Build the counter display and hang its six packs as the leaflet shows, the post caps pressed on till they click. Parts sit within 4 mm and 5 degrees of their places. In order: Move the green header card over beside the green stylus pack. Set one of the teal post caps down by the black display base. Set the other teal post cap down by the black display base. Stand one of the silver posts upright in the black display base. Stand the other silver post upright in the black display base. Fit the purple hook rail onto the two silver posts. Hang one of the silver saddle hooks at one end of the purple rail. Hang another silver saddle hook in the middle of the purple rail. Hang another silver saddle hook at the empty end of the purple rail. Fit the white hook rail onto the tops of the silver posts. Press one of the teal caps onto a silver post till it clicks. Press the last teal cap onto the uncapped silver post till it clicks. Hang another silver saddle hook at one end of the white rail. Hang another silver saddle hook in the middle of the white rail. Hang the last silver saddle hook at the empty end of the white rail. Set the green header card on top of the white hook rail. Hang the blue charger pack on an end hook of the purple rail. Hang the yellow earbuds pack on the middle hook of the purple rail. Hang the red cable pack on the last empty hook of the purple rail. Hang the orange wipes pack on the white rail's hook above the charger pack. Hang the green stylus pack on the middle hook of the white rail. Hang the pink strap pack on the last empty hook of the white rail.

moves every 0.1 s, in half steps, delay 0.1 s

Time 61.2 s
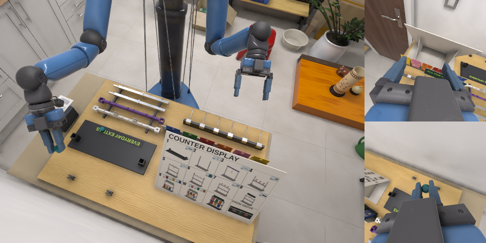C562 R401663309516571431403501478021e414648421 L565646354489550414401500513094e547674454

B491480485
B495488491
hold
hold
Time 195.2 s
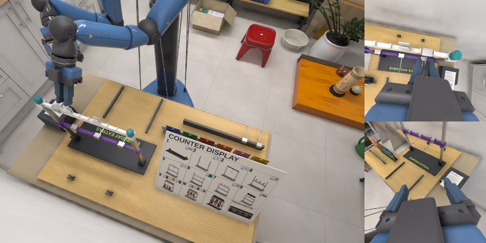C562 R385665412538556427411500454094e420675490 L407648345479582447407499536020e473636423

L527462529500500500506
L543480521
L565504510
L587520502
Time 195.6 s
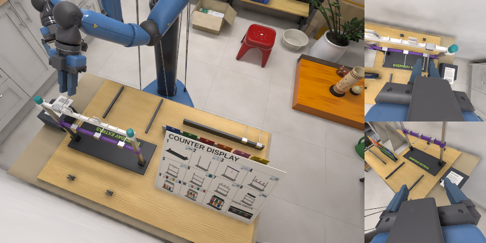C562 R385665412538556427411500454094e420675490 L413641350478581446407499536026e475640425

L601528500
L604532501
L602536503
L601536506
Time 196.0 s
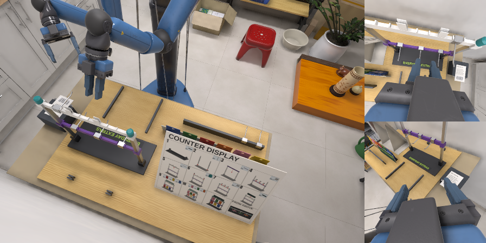C562 R385665411538556427411500454094e420675490 L434647350478581446407499536026e488651427

L601536506
L599538507
L599538507
L601538506
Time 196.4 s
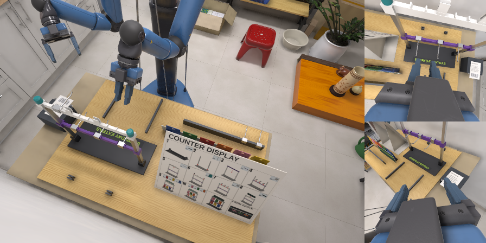C562 R385665412538556427411500454094e420675490 L456655351478581446407499536026e502661432

L601538506
L600538509
L600538509
L601538506
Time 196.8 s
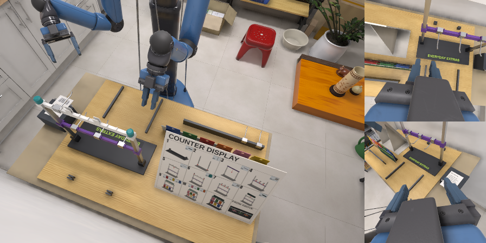C562 R385664412538556427411500454094e420675490 L479664352478581446407499536026e515668440

L599538507
L599538507
L601538506500498500500
L602538508
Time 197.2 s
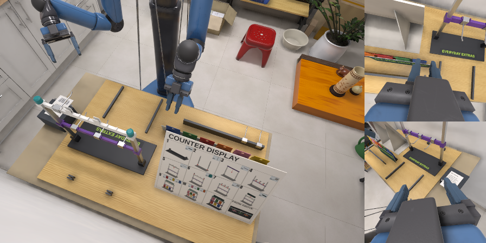C562 R385664412538556427411500454094e420675490 L501672353478581446407499536026e525672448

L600538509
L600538509
L599538507
L599540507499498498500
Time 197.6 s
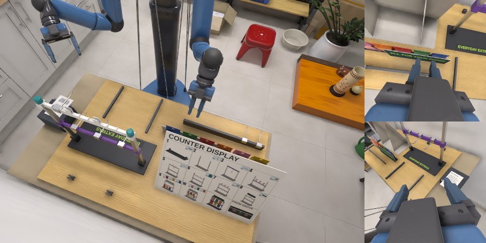C562 R385664412538556427411500454094e420675490 L524681354478581446407498535026e531674455

L599540507
L600538509
L600536509
L600538509499498498500
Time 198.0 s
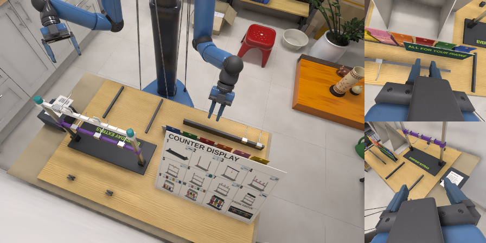C562 R385665412538556427411500454094e420675490 L546690356479581446406499535026e535674457

L599540507
L599540507
L600538509499498498500
L600538509
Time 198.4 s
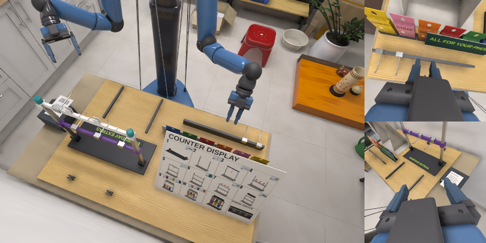C562 R385664412538556427411500454094e420675490 L568698357479581445406499534026e540673455

L587538502
L566540497499500498500
L541536490
L515530487
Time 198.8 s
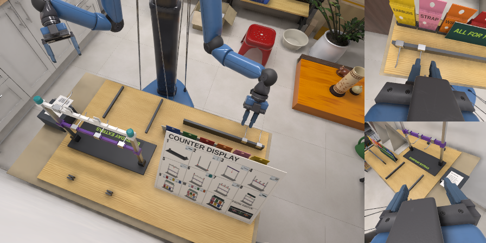C562 R385664412538556427411500454094e420675490 L587707357480581445406500534026e548671450

L500520487
hold
hold
hold
